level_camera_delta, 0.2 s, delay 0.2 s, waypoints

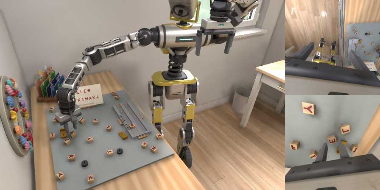R -356 704 774, -7 100 6, -67 0 -75, 32. L 276 291 767, 0 100 0, -99 0 -16, 110. Base. Camera 766, 0 54 84, 100 0 0

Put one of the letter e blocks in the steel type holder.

R499503499500501500500 L500500499 B500500500
